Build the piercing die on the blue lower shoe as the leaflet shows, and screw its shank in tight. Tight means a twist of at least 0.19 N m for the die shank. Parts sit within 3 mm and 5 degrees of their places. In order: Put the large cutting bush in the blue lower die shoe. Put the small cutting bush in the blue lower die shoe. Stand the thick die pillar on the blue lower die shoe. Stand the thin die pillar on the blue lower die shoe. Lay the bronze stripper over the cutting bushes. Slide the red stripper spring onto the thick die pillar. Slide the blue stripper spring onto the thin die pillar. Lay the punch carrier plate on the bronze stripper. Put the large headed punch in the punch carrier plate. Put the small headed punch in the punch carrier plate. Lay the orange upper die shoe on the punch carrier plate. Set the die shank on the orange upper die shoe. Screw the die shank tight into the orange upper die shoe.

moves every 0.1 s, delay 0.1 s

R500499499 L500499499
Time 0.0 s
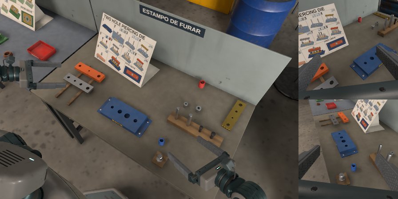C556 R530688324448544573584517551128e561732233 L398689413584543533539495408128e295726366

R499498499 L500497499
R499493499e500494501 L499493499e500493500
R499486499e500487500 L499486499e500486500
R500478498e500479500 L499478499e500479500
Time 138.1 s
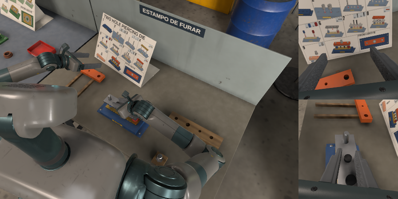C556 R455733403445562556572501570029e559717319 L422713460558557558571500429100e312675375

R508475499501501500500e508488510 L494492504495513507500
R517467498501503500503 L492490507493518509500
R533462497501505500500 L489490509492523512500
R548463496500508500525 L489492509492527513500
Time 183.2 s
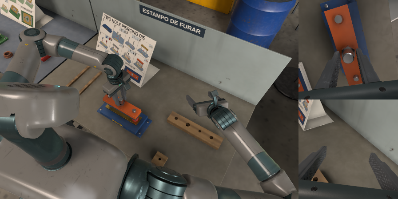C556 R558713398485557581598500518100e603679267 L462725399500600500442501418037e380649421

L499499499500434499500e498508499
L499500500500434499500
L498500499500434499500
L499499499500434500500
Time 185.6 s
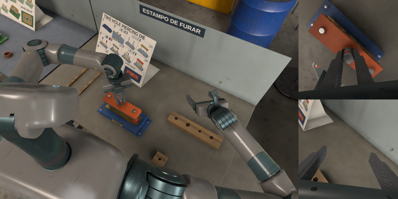C556 R557713398485557581598500518100e603679267 L462725399501600500598499520024e379660419

L498500499501560500500
L499500500501560500500
L499500500501560500500
L499500500501560500500
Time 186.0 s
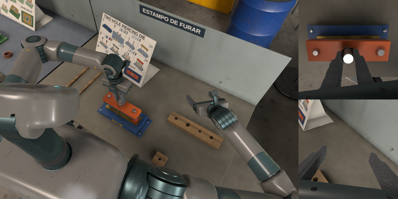C556 R558713398485557581598500518100e603679267 L462725398501600500586499449024e379656420

L499500500501560500500
L499500500501560500500e502488502
L498500500501560500500
L498500500501560500500
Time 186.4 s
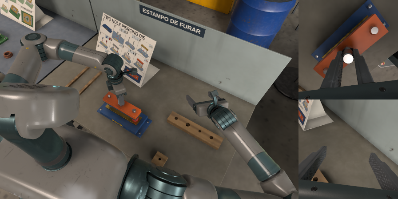C556 R558713398485557581598500518100e603679267 L462725398500600500530500404024e380653420

L498500500501560500500
L498500500501561500500
L498500500501561500500
L499500500501560500500e501490502
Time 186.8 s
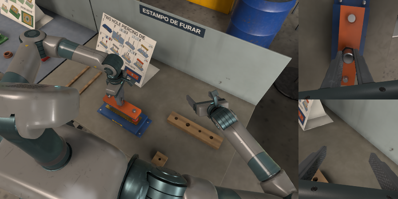C556 R558713398485557581598500518100e603679267 L462725398500600500457500410024e380650421

L499500500501560500500
L499500500501560500500
L499500500501559500500
L498500500501557500500
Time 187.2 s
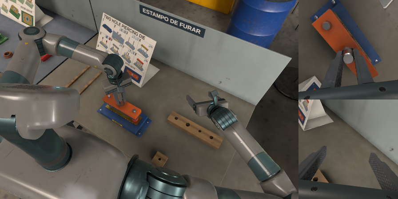C556 R558713398485557581598500518100e603679267 L462725398500600500407500462024e381647421

L498500500501554500500e501491501
L498500500501552500500
L499500500500551500500
L499500500500552500500
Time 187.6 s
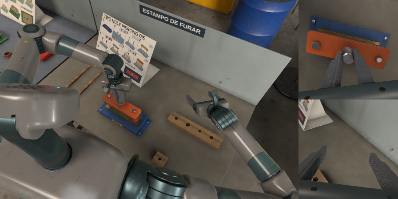C556 R558713398485557581598500518100e603679267 L462725398500600500404500528024e381644421

L499499499500552500500
L498499499501552500500
L498499499501552500500e503493500
L499499500500552500500
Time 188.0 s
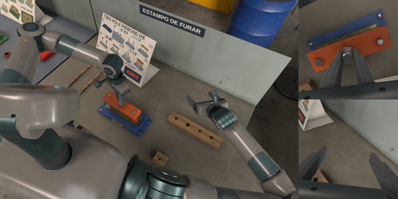C556 R558713398485557581598500518100e603679267 L462725399500600500438500579024e381642421

L499499500500548500500
L498499499501534501500
hold
L498499500
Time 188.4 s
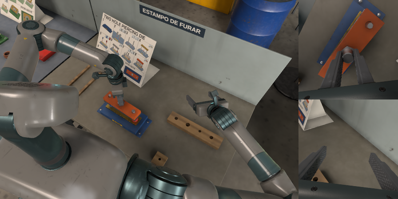C556 R558713398485557581598500518100e603678267 L462725398500600500490500599024e382640422

L498499500500502500500
hold
hold
L498498500500499500500
L498497500500497500500
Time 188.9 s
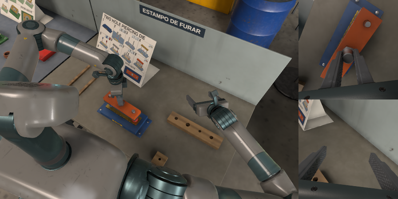C556 R558713398485557581598500518100e603678267 L462725398500600500494500600024e382640422

L499497500500495500500
L499497499500494500513
hold
hold
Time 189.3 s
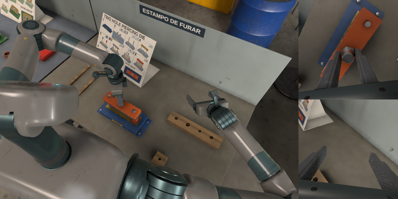C556 R558713399485557581598500518100e603678267 L462725399500600500488500599037e382640422

hold
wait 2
L498500500
L498499500500500500505
L498495499
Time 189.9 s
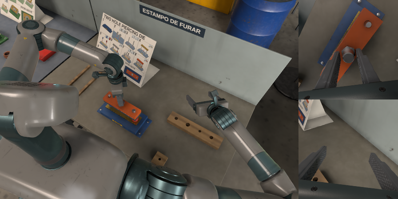C556 R558713398485557581598500518100e603678267 L462725399500600500487500599037e382640422

L499489499501500499512
L499480501501499498500
L498473506500497497511
Re501501502 L496470515500494493500e475484497
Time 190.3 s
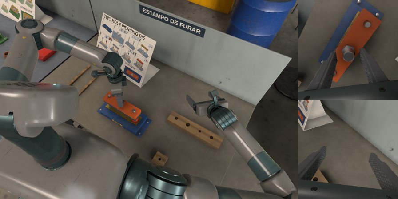C556 R558713398485557581598500518100e603678267 L462722399501600501487500599054e381638422

L495473525500490488507e462489493
L493478537501485483500
L492483546501482478507
L491485552503480476500
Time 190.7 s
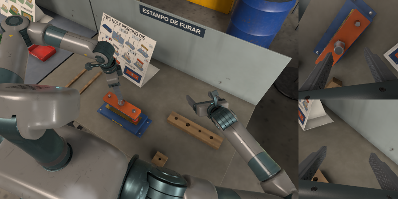C556 R558713398485557581598500518100e604679267 L461713407513599502476502597072e369634419

L490486555504479475506
L489486556506479475500
L489485557508478475507e451516475
L489485557509479476500e457514476
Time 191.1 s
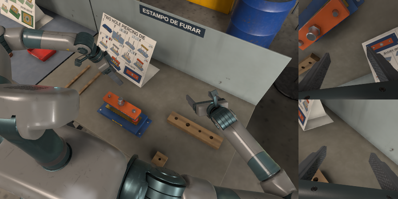C556 R557713398485557581598500518100e604679267 L458707426540591512454508588085e346639412

L489484557510479477506
L489485554511480478500
L489486550511482480500
L491488539510486485500
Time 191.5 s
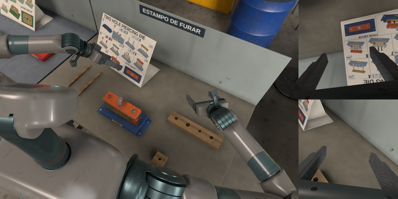C556 R557713398485557581598500518100e603678267 L454702446557575534436515575098e333645404

L493491527507490490500
R500499499 L497495513504494494500
L499497505502497497503
hold
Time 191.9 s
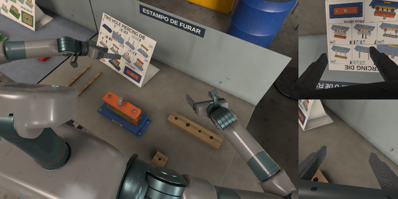C556 R557713399485557581598500518100e603678267 L451699458561562549428518567098e329650400

hold
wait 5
L500500499
hold
hold
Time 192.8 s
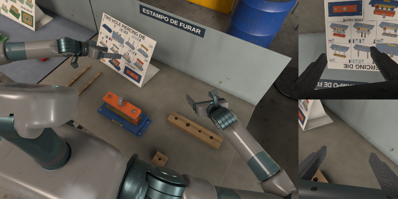C556 R557713399485557581598500518100e603678267 L451699458562561550428518567101e329650400

L500499499
hold
hold
hold
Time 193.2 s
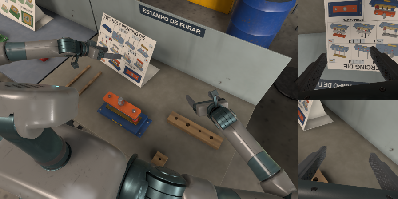C556 R557713399485557581598500518100e603678267 L452699458562561549428518567101e329650400

hold
hold
hold
hold
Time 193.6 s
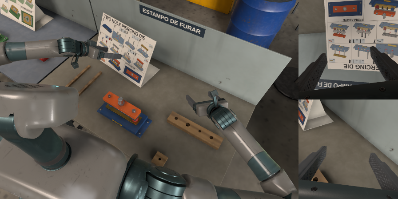C556 R557713399485557581598500518100e603678267 L452699458562561550428518567101e329650400

done
